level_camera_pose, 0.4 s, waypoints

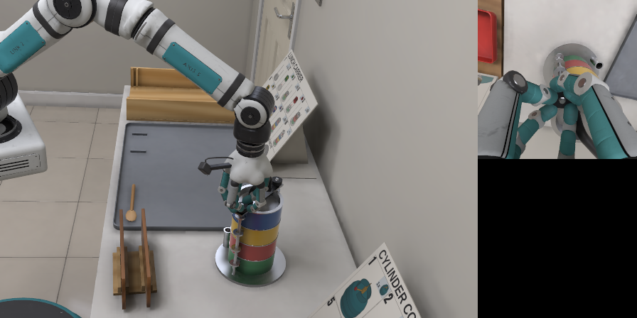R 84 776 1036, 1 100 1, 57 -2 82, 22, tips 0 -13 136, 12 -18 145, 22 -6 138, 8 19 141, -14 7 143. Base. Camera 997, 5 53 85, 100 -9 0
R521694509501600501557498582022t500500500i500500500m500500500r500500500l500500500 B500500500

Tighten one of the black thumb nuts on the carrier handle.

R520697509500600501549499587022t500496501i500503498m496502500r504501498l498498500
